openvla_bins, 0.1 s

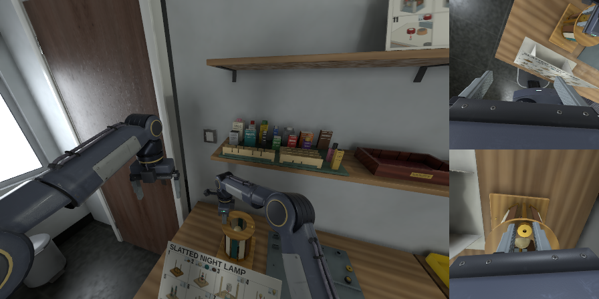R 2 338 735, 0 91 42, 13 -41 90, 30. L -210 145 484, 0 91 41, 100 -2 5, 110. Base. Camera 1592, 0 -91 -41

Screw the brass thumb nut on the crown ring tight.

128 128 128 128 88 110 70 128 128 128 128 128 128 255 128 128 128
